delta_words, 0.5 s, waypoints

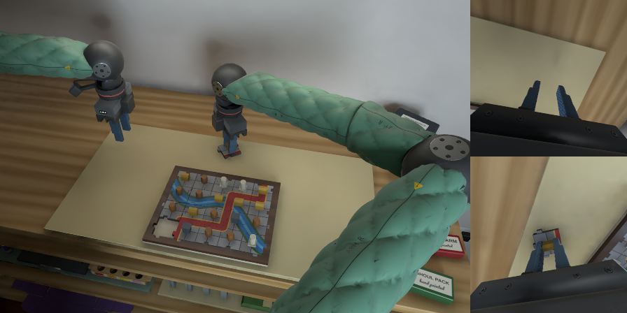R -4 699 750, 0 100 0, 43 0 -90, 19. L -286 638 735, 0 100 0, 20 0 98, 34. Camera 733, 1 70 71, 100 -2 0

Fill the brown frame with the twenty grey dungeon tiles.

R left 1 up 19 near 1 tipaway 0 close 19 L right 0 tipaway 0
